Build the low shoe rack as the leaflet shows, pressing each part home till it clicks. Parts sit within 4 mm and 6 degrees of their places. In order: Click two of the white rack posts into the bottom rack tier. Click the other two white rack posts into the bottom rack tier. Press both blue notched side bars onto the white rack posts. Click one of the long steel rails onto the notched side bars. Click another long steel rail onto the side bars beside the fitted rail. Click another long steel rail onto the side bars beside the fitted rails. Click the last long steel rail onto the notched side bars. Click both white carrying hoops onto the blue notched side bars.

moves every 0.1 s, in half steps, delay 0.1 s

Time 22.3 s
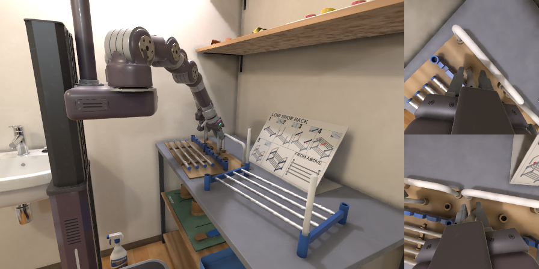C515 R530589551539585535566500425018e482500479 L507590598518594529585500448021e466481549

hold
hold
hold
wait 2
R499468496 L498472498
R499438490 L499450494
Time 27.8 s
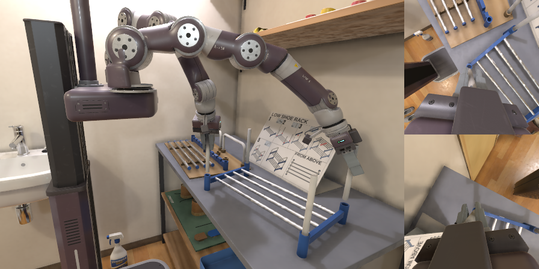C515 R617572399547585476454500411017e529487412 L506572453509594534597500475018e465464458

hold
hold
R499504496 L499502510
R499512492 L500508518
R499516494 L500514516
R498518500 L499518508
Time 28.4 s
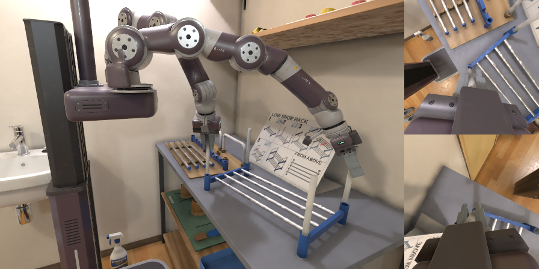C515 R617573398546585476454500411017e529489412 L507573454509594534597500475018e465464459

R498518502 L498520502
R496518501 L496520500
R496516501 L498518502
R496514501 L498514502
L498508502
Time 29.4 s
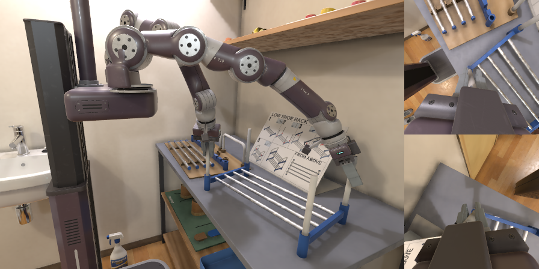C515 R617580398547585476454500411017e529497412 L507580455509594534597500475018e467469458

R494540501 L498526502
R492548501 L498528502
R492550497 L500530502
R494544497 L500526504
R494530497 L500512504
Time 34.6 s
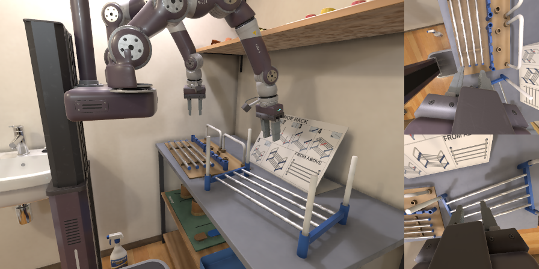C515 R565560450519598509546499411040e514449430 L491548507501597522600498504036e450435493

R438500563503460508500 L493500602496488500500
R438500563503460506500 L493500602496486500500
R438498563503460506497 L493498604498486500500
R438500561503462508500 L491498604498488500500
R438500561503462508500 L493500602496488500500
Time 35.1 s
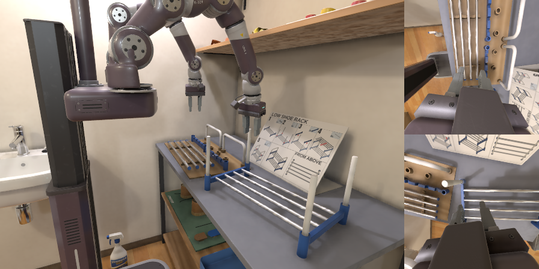C515 R550560467508598516575505434037e508447438 L490548534499598518599498516036e451435507

R440504563503460506500 L494502600496486500500
R444510564503460504500 L494506600498486500500
R447518566504460502500 L498518598498488500500
R451526566506460501500 L500532595498490500497
R457536569506460501500 L505548587498490500497
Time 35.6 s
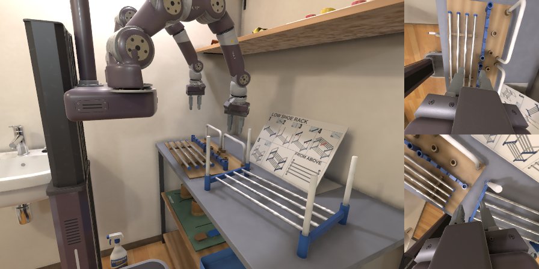C515 R536563484498598520593509465037e504450448 L489551560497599513596499528036e454440523

R461542572506460499500 L509564576498492500500
R465548574509462495500 L513576560500494498500
R467552572509462493500 L514584548500496498500
R467554572509462493500 L515590540500496498500
R467556572509462495500 L517590538
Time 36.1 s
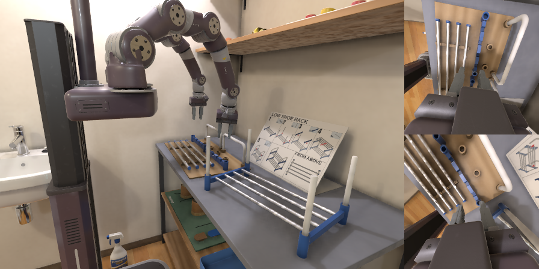C515 R527576504494597523600507500037e501463460 L493570577496599509594501533033e460458538

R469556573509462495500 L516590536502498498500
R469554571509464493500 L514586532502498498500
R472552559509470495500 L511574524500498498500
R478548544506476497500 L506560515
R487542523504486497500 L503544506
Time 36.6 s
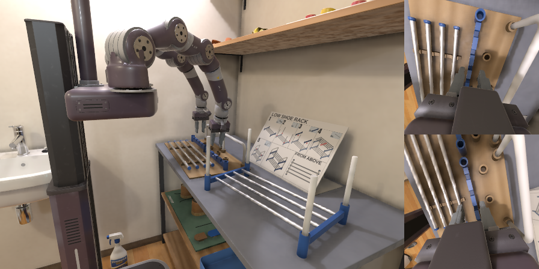C515 R520591523490596526595502531037e497482470 L497592585496600508594501535033e465481546

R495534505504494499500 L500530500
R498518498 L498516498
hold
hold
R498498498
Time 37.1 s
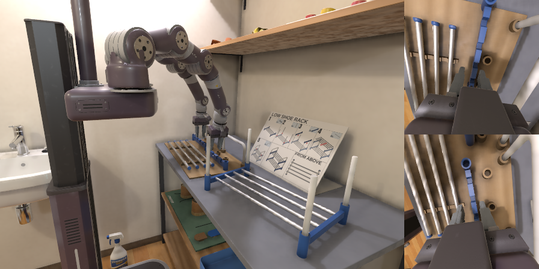C515 R519597525489595528593500535037e496491471 L497598586497600509594500535033e465489547

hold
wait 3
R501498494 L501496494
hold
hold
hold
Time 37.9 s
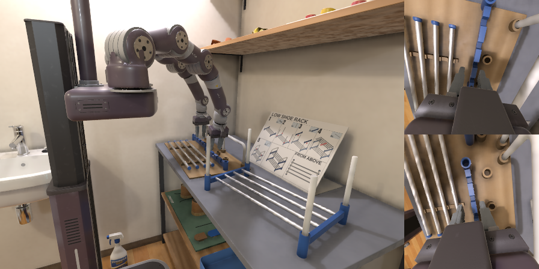C515 R519597524489595528593500535037e496491471 L497598586497600509594500535033e465489547

R501498494496500498500 L499496510510498503500
R505498489492500497500 L497494524517498508494
R506498487492500497500 L498492534523500511500
R504498486492500497500 L497490540527500511497
R503498490492500497500 L497490538527498509500
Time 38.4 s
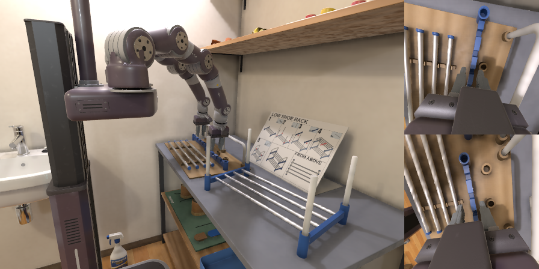C515 R521597523491597523594500535037e496491471 L497597592491597522593501536024e466490546

R503498492492500497500 L496490532523498507500
R501500492 L498494520515500506500
R499502494 L499498512510500503500
L500500504506500501500
hold
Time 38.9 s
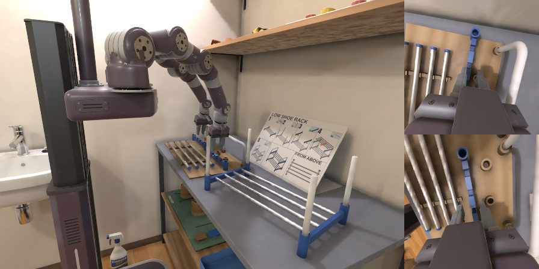C515 R521597521493598519594500535037e496491472 L497596599486592536593500537024e467494544

L498496498
hold
hold
hold
R502518496498498500500 L490518501500502500500
R502538496 L484538502
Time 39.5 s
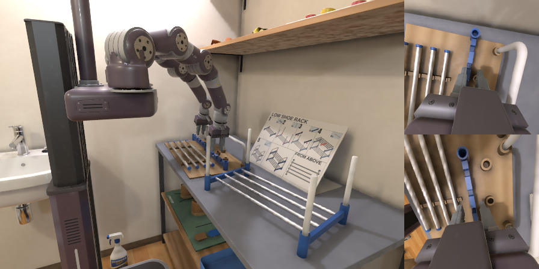C515 R521597521493598519594500535037e496491472 L497596599486592536593500537024e467494544

R500546496 L488548500
R500542498502500498500 L496546500
R500534498 L498536498
R498524498 L499524496
R499510496 L499510496
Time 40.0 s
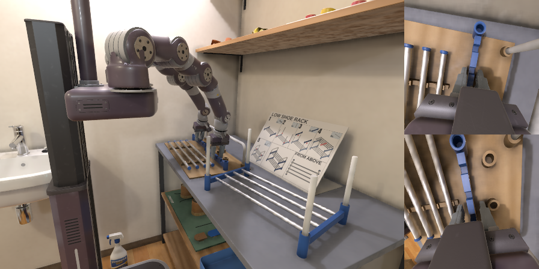C515 R522608521493598518593500536037e495503471 L494608599486592536593500536024e466506544

hold
hold
R498498498
R498498498500500500462 L498496498500500500476
hold
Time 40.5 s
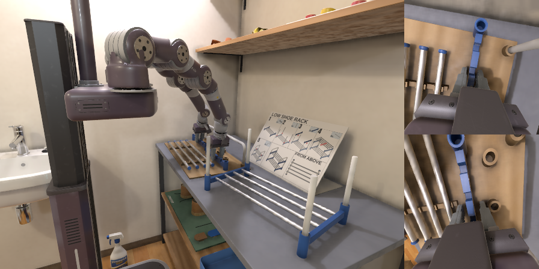C515 R522610521493598518593500536037e495505471 L494609599486592536593500536024e466507544

hold
hold
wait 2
R498466498 L500472498
R501434494 L501446494
R505418474500506500500 L502432480502504500500
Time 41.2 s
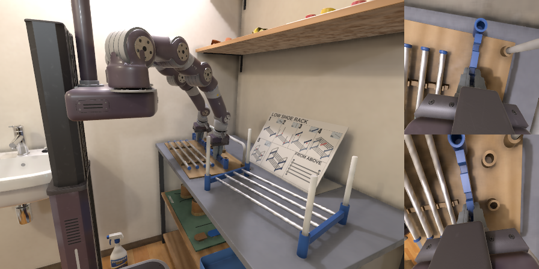C515 R522605522493598519593499536013e495502471 L495606600486592536593500536013e466505544

R510420449500512500500 L502432464500510502500
R517424428500516500500 L509440441500516502500
R523430414498520502500 L514452421500522502500
R524432408498522502500 L517460411500524500500
R524432408498522500500 L517460411498526500500
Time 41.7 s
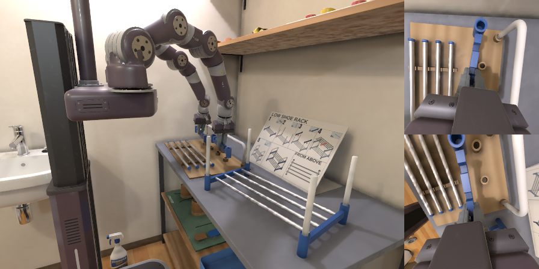C515 R526586506496598520597500523013e499476465 L498591586491592539597500523013e468486538

R524434408498522500500 L517460411498526502500
R524434408498522502500 L517460411500524502500
R524434408498522502500 L517462409500524500500
R524434408498522500500 L517462409498526500500
R524434408500522500500 L517462411498526500500
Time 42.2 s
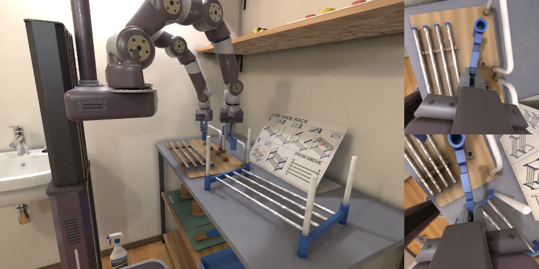C515 R532569482500598520600500503013e502455450 L503581563500592540600500500013e467472523

R522434406500522500500 L517462411500526502500
R524434408498520500500 L517460411500526502500
R524436408498522500500 L517460411498524500500
R528440407498522500500 L517462411498524500500
R532446405498524500500 L517462411500526500500
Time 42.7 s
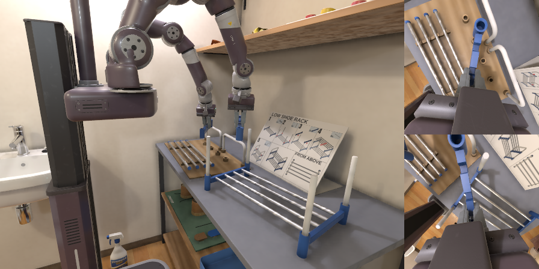C515 R539552458504598520599499483013e500439433 L508571540509592538597500477013e465461509

R536454404498526502500 L517462411500526502500
R541464400500526500500 L517462411498526502500
R547476399500528500500 L519462412498526500500
R551486400498528500500 L517462411498526500500
R555496402498528500500 L517462411498524500500
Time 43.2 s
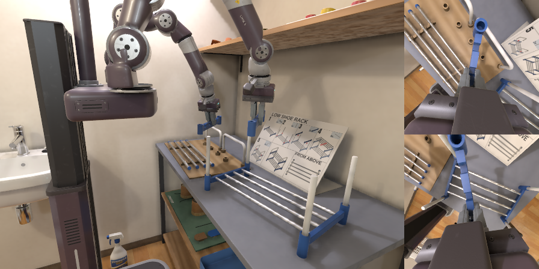C515 R549542432508598519592500461013e499433417 L513561516518592535589501454013e462452496

R559502403498528498500 L517460411498524500500
R557504402498530500500 L517462411500526502500
R559504403498530500500 L517462413500526502500
R559506403498528498500 L517460413498526500500
R557506402498528498500 L517460411498526500500
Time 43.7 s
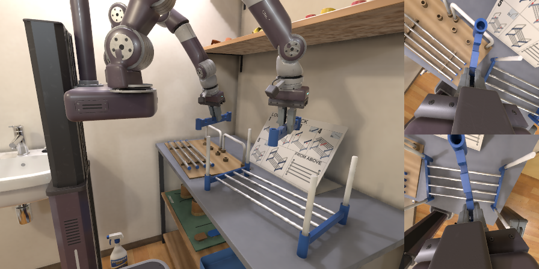C515 R565544406511598516579501439013e507438404 L518551493525592531576501435013e459445486

R557504402498530498500 L515468411500526500500
R556504404498528498500 L515478413500526500500
R551506414498526498500 L513492425498522500500
R541510429498522498500 L509504441498518500500
R526516457498514498500e523528475 L504516466e506510487
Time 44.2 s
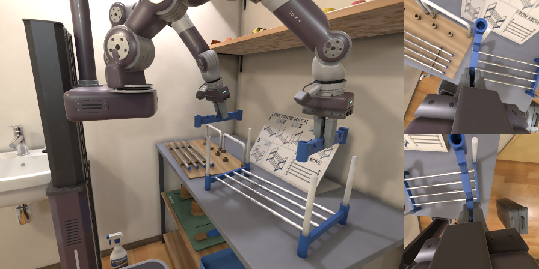C515 R579546381515598512562500421013e514449392 L522546471530592524561501420013e458443476

R508520481 L500518488498504500500
R500514496 L498512500
hold
hold
L496498501
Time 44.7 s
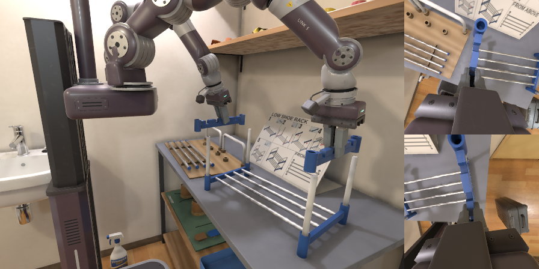C515 R581550377517598511558499419013e518453389 L523549468531592523558500418013e460446474

R496498500
hold
hold
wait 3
R496496503 L496498503
R495496505
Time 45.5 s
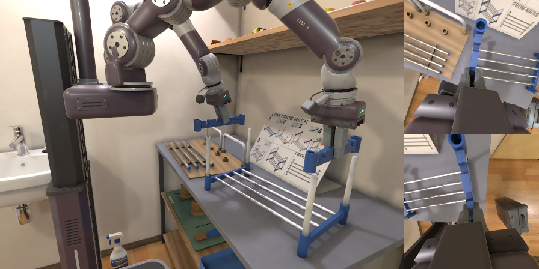C515 R581550377516598511558499419013e518453389 L523549468531592523558500418013e460446474

hold
hold
hold
R507500511 L513500508
R518502520 L529502514
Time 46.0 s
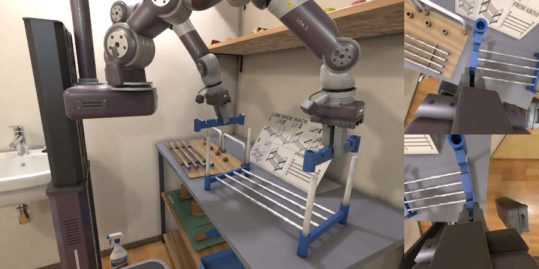C515 R581550377516598511558499419013e517453389 L523549468531592523558500418013e460446474

R523504525 L538504515
R523504523 L536504515
R516502518 L527502511
R508502513 L517500508
R501510506 L505508505
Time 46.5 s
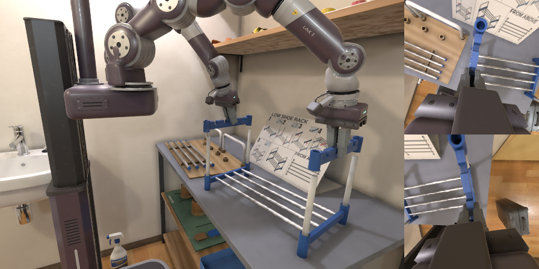C515 R587551383516598511558499419013e521457392 L532551472531592523558501419013e466449476

R498518504 L500520502
R498524502 L498526502
R498524502 L498526502
R498522500 L498522500
R496526501 L496520501
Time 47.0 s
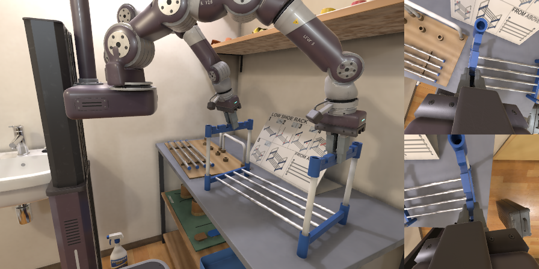C515 R588556383516598510558499418013e522461392 L533556472531592522558500419013e468453475

R494518503 L496512501
R494502503502500500500
hold
hold
L498498502
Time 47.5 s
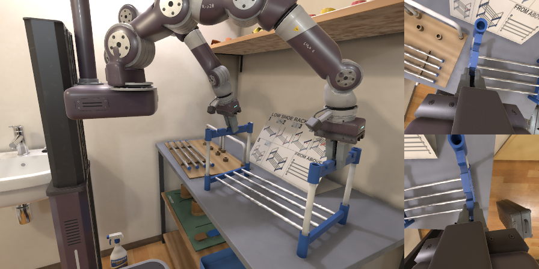C515 R588560383517598511558499419013e523463392 L533559472531592523558501418013e469455475

hold
R496500503 L498500502
R496514503 L496512501
R496528503 L498526502
R496536503 L498532502
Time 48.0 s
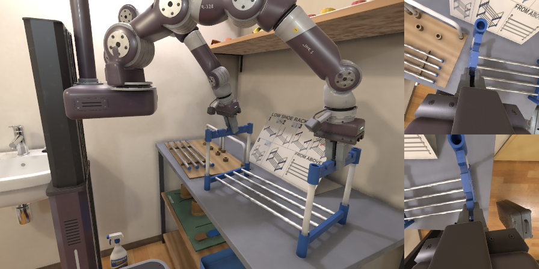C515 R588560383518598511558499419013e523464392 L533560472531592523558500419013e469456475

R496544503 L498540502
R496546503 L498540502502500502500
R496542503 L498536502
R496526503 L498522502
R496508503 L498506502
